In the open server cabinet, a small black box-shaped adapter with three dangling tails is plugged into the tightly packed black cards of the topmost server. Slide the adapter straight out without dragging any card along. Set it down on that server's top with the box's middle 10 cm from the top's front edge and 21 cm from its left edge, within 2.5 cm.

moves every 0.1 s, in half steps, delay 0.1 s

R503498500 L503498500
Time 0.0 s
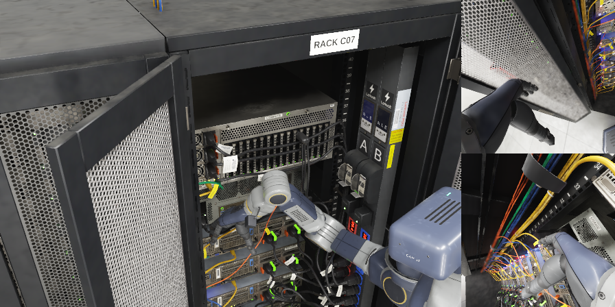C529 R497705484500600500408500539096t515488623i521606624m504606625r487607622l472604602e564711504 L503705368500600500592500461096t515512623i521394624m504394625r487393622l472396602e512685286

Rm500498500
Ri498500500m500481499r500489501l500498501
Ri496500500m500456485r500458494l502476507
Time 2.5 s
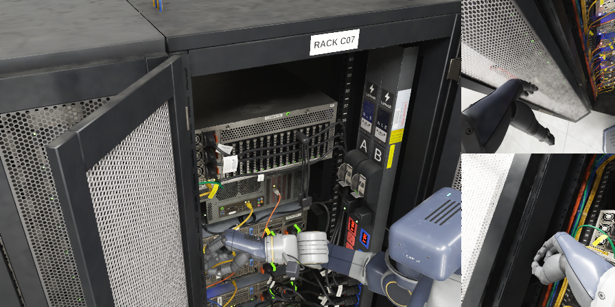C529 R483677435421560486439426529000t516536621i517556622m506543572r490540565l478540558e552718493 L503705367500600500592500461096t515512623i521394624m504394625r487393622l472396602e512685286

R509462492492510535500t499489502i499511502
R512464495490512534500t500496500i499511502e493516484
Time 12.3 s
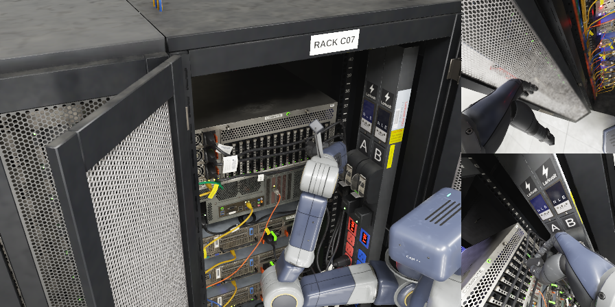C529 R550638499465533588593501537007t515531624i516561625m507545563r490542556l478542551e526697436 L503705367500600500592500461096t515512623i521394624m504394625r487393622l472396602e512685286

hold
hold
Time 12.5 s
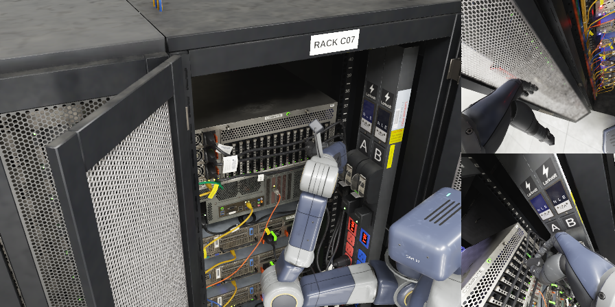C529 R550638499465533588593500537007t515531624i516561625m507545563r490542556l478542551e526697436 L503705367500600500592500461096t515512623i521394624m504394625r487393622l472396602e512685286

R500480500505498491500
R496462499511496481500
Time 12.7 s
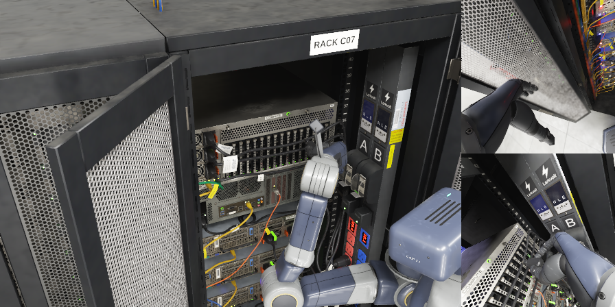C529 R551638499465533588593501537007t515531624i516561625m507545563r490542556l478542551e526697436 L503705367500600500592500461096t515512623i521394624m504394625r487393622l472396602e512685286

R494450498517492473500
R493444496520490470500
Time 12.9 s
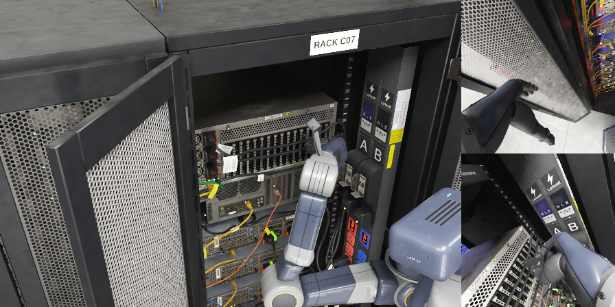C529 R550634499466532588592492538007t515531624i516561625m507545563r490542556l478542551e526696436 L503705367500600500592500461096t515512623i521394624m504394625r487393622l472396602e512685286

R491442498520490470500
R493444499520488470500
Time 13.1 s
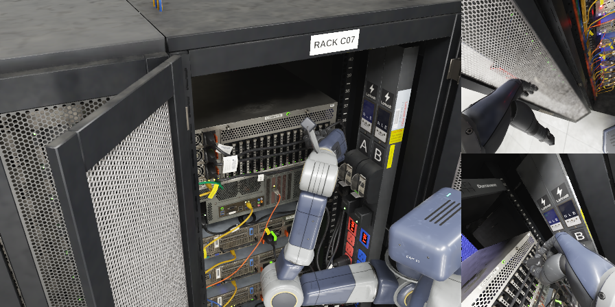C529 R548628498466529589589479541007t515531624i515561625m507545563r490542556l478542551e526695437 L503705367500600500592500461096t515512623i521394624m504394625r487393622l472396602e512685286

R496446499520488470500
R494448501522486471500
